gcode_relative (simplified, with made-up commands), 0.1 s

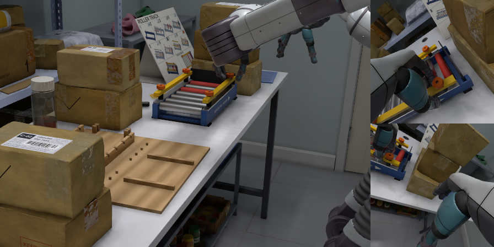R 305 -560 168, 0 -1 -100, 94 -34 0, 119, tips 21 -14 152, 30 130 154, 6 130 155. L 522 -382 114, 0 0 -100, -100 6 0, 35, tips 21 -31 153, 33 -88 155, 9 -85 154. Base. Camera 147 1512 617, 26 -90 -34, -96 -29 3

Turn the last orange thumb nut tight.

T2 G91 G1 X12.4 Y-7.6 Z0.0 A0.0 B0.0 C0.0 S32.6
T2 M100 (thumb) 2.0 1.7 0.4
